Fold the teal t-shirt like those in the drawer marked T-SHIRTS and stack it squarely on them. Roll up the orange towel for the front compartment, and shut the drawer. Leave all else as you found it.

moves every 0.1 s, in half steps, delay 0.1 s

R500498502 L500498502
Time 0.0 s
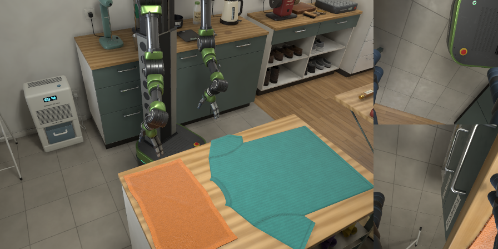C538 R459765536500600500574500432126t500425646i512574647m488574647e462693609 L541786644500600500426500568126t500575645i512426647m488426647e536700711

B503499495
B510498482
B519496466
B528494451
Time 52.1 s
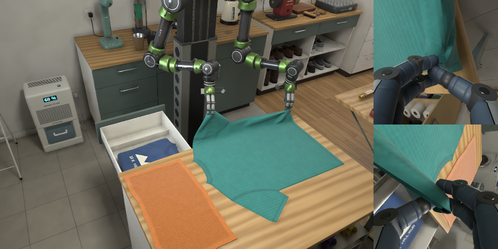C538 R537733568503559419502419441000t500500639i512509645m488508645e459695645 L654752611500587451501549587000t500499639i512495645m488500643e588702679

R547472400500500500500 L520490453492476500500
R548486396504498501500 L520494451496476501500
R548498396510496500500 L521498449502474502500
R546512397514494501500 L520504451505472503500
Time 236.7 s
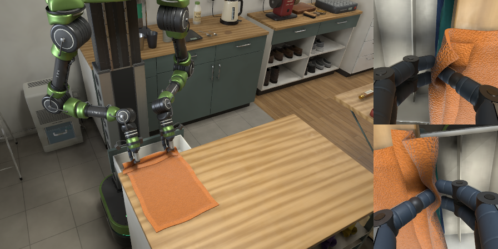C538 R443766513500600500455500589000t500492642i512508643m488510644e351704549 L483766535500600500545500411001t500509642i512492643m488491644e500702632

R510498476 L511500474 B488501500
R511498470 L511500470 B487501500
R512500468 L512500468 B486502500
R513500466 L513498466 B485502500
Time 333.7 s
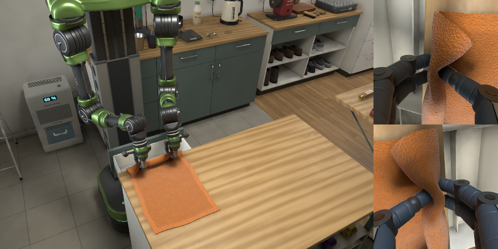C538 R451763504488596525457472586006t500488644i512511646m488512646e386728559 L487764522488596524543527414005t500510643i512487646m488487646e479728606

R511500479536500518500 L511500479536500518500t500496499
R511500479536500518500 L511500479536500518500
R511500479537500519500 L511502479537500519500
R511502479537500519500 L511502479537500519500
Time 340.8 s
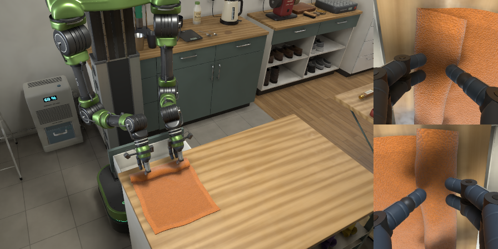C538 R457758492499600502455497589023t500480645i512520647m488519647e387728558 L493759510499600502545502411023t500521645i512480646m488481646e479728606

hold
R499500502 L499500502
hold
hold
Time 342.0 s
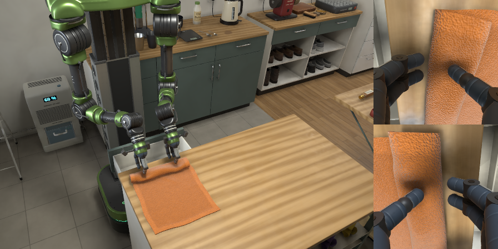C538 R454764498505599489455512589029t500476645i512522647m488522647e375728568 L490764516505599489545487411029t500524645i512478646m488478646e478728621

R498520504491500495500 L498522504491500495500
R498518504491500495500 L498518504491500495500
R498514504493500496500 L498514504493500496500
R498510504493500496500i500499500m500499500 L498510504493500496500t500498500i500502500m500502500
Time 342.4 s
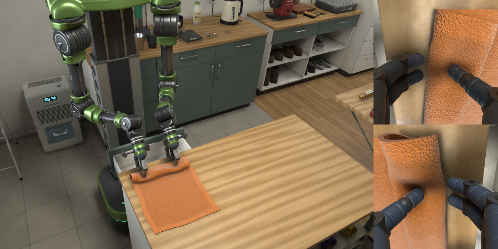C538 R454768498508598484456517588029t500476645i512523647m488522647e371728570 L490768516508598484544482412029t500524645i512478646m488478646e478728625

R499506502493500496500t500503499i500496499m500496499 L499506502491500495500
R500504500491500495500t500503500 L500502500491500495500i500503500m500503500
R501502498491500495500t500502499i500498499m500498499 L501500498491500495500i500501500m500501500
R501502498489500495500t500505499i500496499m500497499 L501500498491500495500t500496499i500503499m500503499
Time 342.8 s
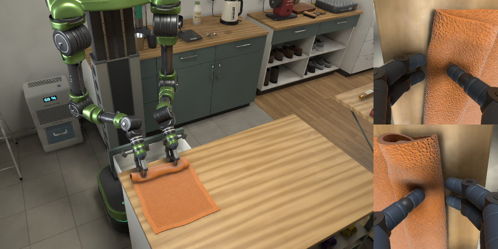C538 R454769498510597480456522587024t500478645i512520646m488519646e369728571 L490769516510597479544477413025t500522645i512480646m488480646e478728628

R502500496489500495500t500508498i500494499m500495499 L502500496489500495500t500496500i500504500m500504500
R503500495489500495500m500495499 L503500495489500495500m500504500
R503500495491500495500i500495499m500495499 L503498495489500495500t500497501i500504501m500504501
R503500495491500495500t500505499i500496499m500496499 L503498495489500495500t500497500i500504500m500504500
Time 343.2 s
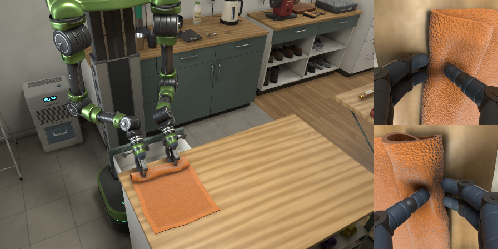C538 R455769497513596474457529586013t500484643i512514645m488515645e367727572 L490769515513596474543471415018t500518645i512483646m488483646e478727630

R502500496491500495500m500496499 L502498496489500495500t500496500i500505500m500505500
R501500498491500495500t500504499i500497499 L501500498491500495500t500496500i500505500m500505500
Rm500497500 L501498498t500496500i500505500m500505500
R500498500500500500500i500497500 L500498500500500500500t500496501i500505500m500505500
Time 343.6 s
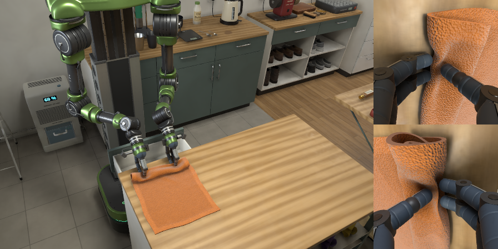C538 R455769496515594470458534584008t500487643i512513645m488512645e366727573 L491769514516594469542465416009t500514645i512488647m488488647e479727632

Lt500496501i500505500m500506500
Rt500503499i500497499m500497499 L500498500t500495500i500505500m500506500
Ri500496499 Lt500494500i500506500m500506500
Lt500493499i500507499m500507499
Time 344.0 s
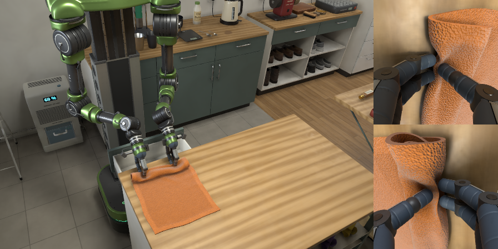C538 R455768496515594470458533584006t500488643i512511645m488511645e366727572 L491769514515594469542466416002t500511646i512492648m488493648e479727632

Lt500498499i500508499m500507499
R500500500 Lt500493497i500506497m500506497
Lt500489495i500509496m500509496
Lt500485494i500510495m500510495
R501502498
hold
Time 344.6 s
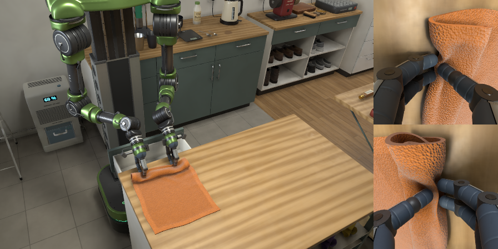C538 R455768496515594470458533584005t500488643i512511645m488511645e366727572 L491769514515594469542466416000t500511647i512494648m488494648e479727631

Rt500503500
hold
Rm500497499
Rt500504499
Ri500496499
R500498500505500503500m500496500 L500498500505500503500
R500494500514500507500 L501492498514500507500
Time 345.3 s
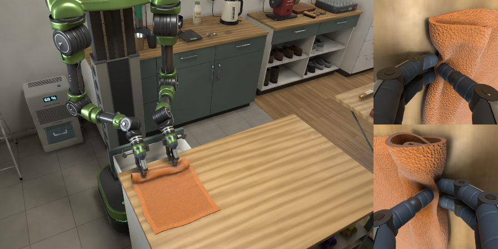C538 R455769495515594470458533584005t500489643i512511646m488511645e366727572 L491769514515594469542466416000t500511647i512494648m488494648e479727631

R502488496521500511500m500496499 L502488496523500512500
R502486496527498514500t500504499i500496499 L503486495527500514500
R503486495528498515500i500496499m500496499 L503486495528502515500
R503486495530500515500t500504499m500496499 L504484493530502515500
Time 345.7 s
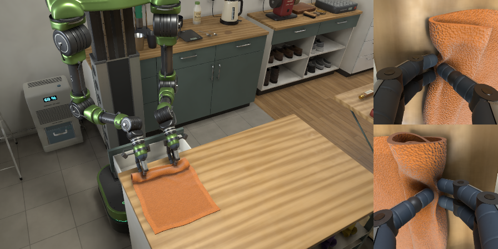C538 R455767495509598482456520587003t500489643i512510646m488510645e371728570 L491767513509598481544479413000t500510647i512494648m488494648e478728626

R503486495530500515500i500495498 L504484493530500515500
R504486493528500515500t500504499 L504484493530500515500
R504490493530500515500 L504488493530500515500
R505490491534500517500t500504499m500495498 L505488489532500516500
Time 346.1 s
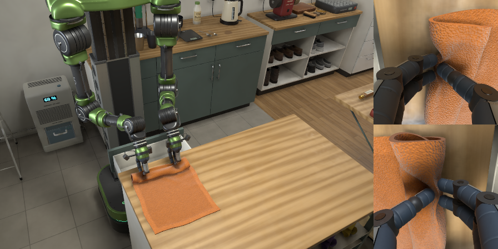C538 R456765494501600499455501589003t500490643i512510646m488510646e380729564 L492765512500600498545498411000t500510647i512493648m488494648e478729614

R505490489536500518500i500494498 L506488488537500516500
R506490488537500519500 L507486486538500517500
R507490486537500519500t500504499 L507488486537500519500
R507490486537500519500 L508488484537500519500
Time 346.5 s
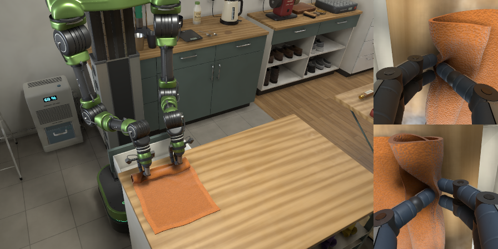C538 R457764493490598519456478587002t500491643i512510646m488510646e391727555 L493763510491598519544521413000t500510647i512493648m488493648e479727600

R507492486537500519500 L508490484537500519500
R507494486537500519500t500504498 L506492483537500519500
R507496486536500518500 L508494484536500518500
R507498486536500518500 L508498484536500518500
